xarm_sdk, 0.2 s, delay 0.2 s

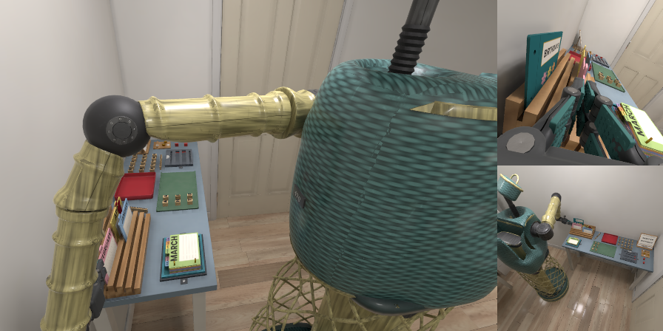R 708 -134 929, -1 -99 -17, -99 -1 12, 3. Base. Camera 441 429 1596, -23 -84 -50, -97 21 8
arm.set_servo_cartesian([708.4, -134.2, 929.2, 144.9, -78.2, -55.0])
arm.set_gripper_position(21)
base.move(0.0, 0.0, 0.0)

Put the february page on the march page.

arm.set_servo_cartesian([715.1, -133.4, 990.4, 144.0, -77.9, -54.3])
arm.set_gripper_position(0)
base.move(0.1, 0.0, 0.0)
